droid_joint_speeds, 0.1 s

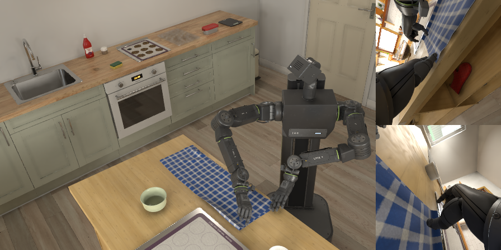R joints -66 129 37 91 -2 -19 93, 673 -323 935, 53 -19 -82, 79 46 40, 30, tips 14 10 104, 13 67 105, 5 37 63, -8 33 55, -18 33 50. L joints 92 1 -103 89 51 -63 52, 523 -134 901, 22 21 -95, -72 70 -2, 25, tips 46 -87 62, 23 -120 82, 3 -128 86, -15 -122 82, -34 -103 71. Torso joints 672. Camera 1780 -265 2217, -81 -19 -56, -16 98 -10

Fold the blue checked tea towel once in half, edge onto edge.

[0.00, 0.11, -0.10, -0.18, -0.24, 0.10, 0.34, 0.61, -0.015, 0.004, 0.009, 0.000, 0.000, 0.000, 0.000, 0.000, 0.000, 0.000, 0.000, 0.000, 0.000, 0.000, 0.000, 0.00, 0.00, 0.00, -0.01, 0.00, 0.00, 0.00, 0.70, 0.000, 0.000, 0.000, -0.003, -0.001, -0.013, 0.000, 0.000, 0.000, 0.000, 0.000, 0.000, 0.000, 0.000, 0.000, 0.001]
